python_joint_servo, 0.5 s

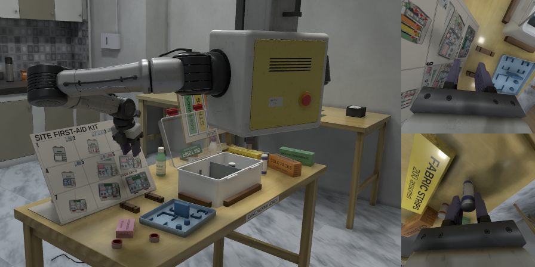R joints 77 38 -114 37 111 -62 -67, 631 -492 85, 0 0 -100, 89 -45 0, 27. L joints 80 62 -105 125 70 -54 7, 422 230 180, 18 -30 -94, -87 -50 0, 32. Torso joints 407. Base. Camera -896 827 588, 81 -54 -23, -55 -83 3
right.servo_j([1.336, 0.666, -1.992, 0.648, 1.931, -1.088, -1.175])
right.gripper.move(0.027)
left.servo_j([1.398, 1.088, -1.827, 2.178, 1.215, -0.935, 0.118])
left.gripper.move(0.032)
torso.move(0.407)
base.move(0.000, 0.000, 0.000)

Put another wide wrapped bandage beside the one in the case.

right.servo_j([1.366, 0.695, -2.001, 0.719, 1.910, -1.090, -1.138])
right.gripper.move(0.000)
left.servo_j([1.397, 1.087, -1.827, 2.178, 1.215, -0.935, 0.118])
